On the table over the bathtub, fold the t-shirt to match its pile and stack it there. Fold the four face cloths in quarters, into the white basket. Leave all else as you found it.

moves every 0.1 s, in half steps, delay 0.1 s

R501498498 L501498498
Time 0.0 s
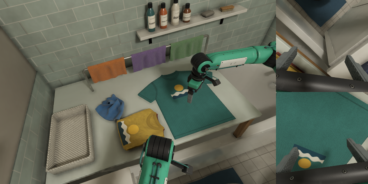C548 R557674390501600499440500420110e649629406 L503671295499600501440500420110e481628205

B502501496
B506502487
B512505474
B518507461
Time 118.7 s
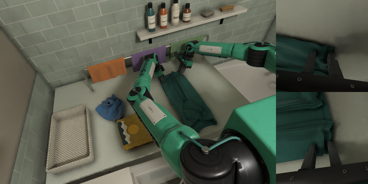C548 R551704466467594490470500595020e632628406 L520702455533594511471499596022e487636358

R505506489500500500493 L503506488500500500492
R506506487 L503506488500500500500
R506506487498500499495 L501506489498500499494
R505506489 L503506488
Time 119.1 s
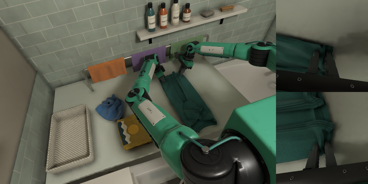C548 R552705465467594490470500595008e635628407 L520702454533594511471499596008e485637357

R504506491 L503506488
R504506491
hold
R503504495
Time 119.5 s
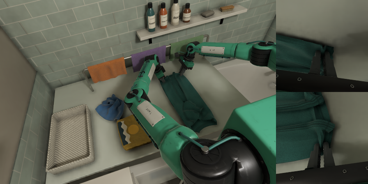C548 R552705464467594490470500595008e636628407 L521702453533594510471500596008e484637356

hold
hold
R503506495
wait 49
R503490495 L501492494
R504474491 L500476491
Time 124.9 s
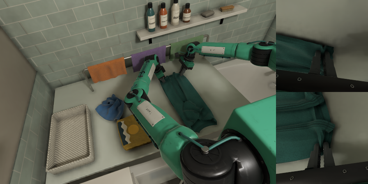C548 R552703463467594489470500595008e637627407 L521701452533594510471500596007e484637356

R506454487 L501454487
R508440484501502498495 L502438481501498503500
R508436477503502499500 L504434478
R510436474 L507438475
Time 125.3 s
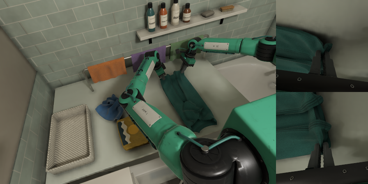C548 R553693460468594491471500596005e644621409 L521690449532594511470499595007e477633353

R510442469504500502500 L509442471504498500495
R510446465505502503500 L511446467506498501500e463482479
R512452459505502503500 L513452462505498503500
R514454456505502503500 L516454457505498503500
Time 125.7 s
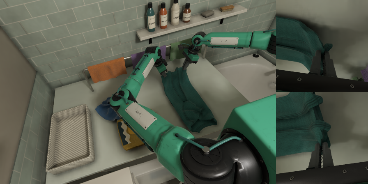C548 R555681453467594495472496596005e655614410 L523679443530594515468495595007e469630349

R515460452505502503500 L517458453506498501500
R514462449507504503500 L518460451506498501500
R515466448505504503500 L517466448505498503500
R515468448505502503500 L519470449505498503500
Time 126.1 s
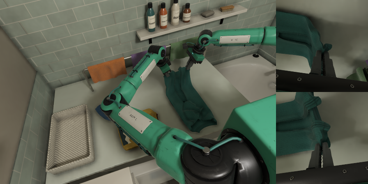C548 R559673443465594500474490596005e665610410 L527671432529594520467490594005e461628342

R512478455 L517476459
R508486468502500501500 L512484470503500499500
R505492485 L507492485
L501498494
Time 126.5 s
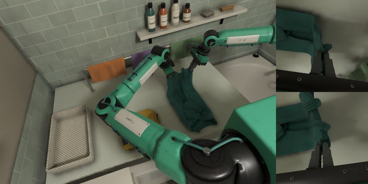C548 R560670436464593502475488596005e670608409 L529667426528593522466488593005e458628339

hold
hold
hold
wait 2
R505496485503502499500 L506496483502498501500
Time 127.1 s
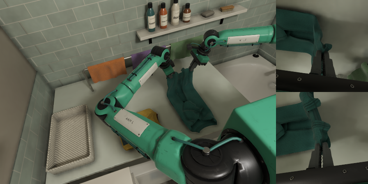C548 R560670436464593502475488596005e670608409 L529667426528593522466488593005e458628339

R511494467504502500500 L512494468504498502500e488496488
R516492450505502503500 L518490451505498503500
R519492438507502503500e529488494 L521488439507498503500
R521494435507502503500e528492493 L521492435507498503500
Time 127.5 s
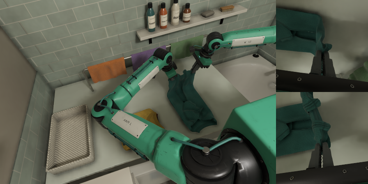C548 R564668425463593507477483596005e675606408 L533666415526593527465483592005e454627335

R520494437507502503500e523496493 L521496435506498501500
R520498437506504501500 L523496436506498501500
R520498437506504501500 L520498437505498503500
R519498434507502503500 L520496437507498503500
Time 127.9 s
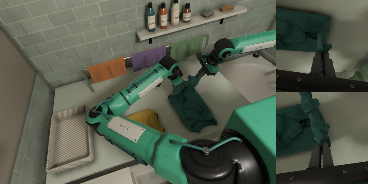C548 R567668413462592512479478595005e681605406 L536665403525592532463478590005e450628329

R521500435507502503500 L521500435507498503500
R521506435507502503500 L523504436508498502500
R519514438508504502500 L521512439506496501500
R516524441508504502500 L520522441505496503500
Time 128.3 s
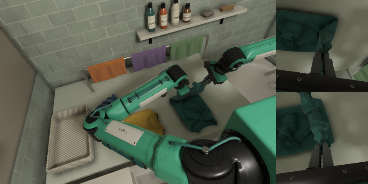C548 R572670398460590520482471594005e685607405 L541667388522590538461472588005e448631324

R515532443506502501500e498524499 L521530444507498503500
R516536446505502503500e499528497 L520536447507498503500
R515540448507502503500e497536497 L517540448505498503500
R514542449508502502500 L516540450506498501500
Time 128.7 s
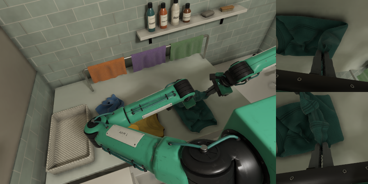C548 R575678386459588525484466593005e684614404 L545676377520588543461467586005e448637321

R515542452506502501500 L517542453508498502500
R515544454505502503500 L517544453507498503500
R515546452505502503500 L517544453505498503500e510534483
R515548454506502501500 L516546455505498503500e508532482
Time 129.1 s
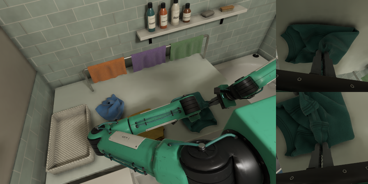C548 R578687378458586528485463592005e683624402 L548684368518586547460463584005e450645316

R512548459506502501500 L517548459505498503500
R510540469504502502500 L512540468
R507528479 L508526477502498501500
R505514489502500501500 L506512487
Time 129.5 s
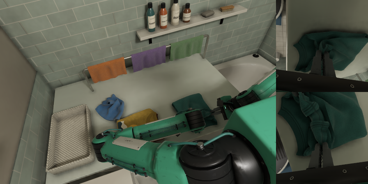C548 R580696371458585531487460591005e682634400 L551693361516585549459460582005e452651312

hold
hold
R501498498
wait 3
R500500500
hold
